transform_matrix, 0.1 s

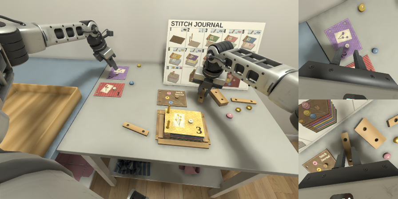R 604 -1 40, 18 0 -98, 0 -100 0, 19. L 581 466 66, 32 -11 -94, -33 -95 0, 34. Base. Head 25 46. Camera 113 34 438, 63 30 -72, 43 -90 0
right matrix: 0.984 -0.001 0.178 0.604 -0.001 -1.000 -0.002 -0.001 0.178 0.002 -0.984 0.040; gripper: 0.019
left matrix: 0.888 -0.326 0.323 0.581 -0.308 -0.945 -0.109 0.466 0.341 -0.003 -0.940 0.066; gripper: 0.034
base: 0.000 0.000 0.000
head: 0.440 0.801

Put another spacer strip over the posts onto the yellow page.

right matrix: 0.983 0.043 0.178 0.575 0.042 -0.999 0.005 0.004 0.178 0.002 -0.984 0.069; gripper: 0.000
left matrix: 0.888 -0.326 0.323 0.581 -0.308 -0.945 -0.109 0.466 0.341 -0.003 -0.940 0.067
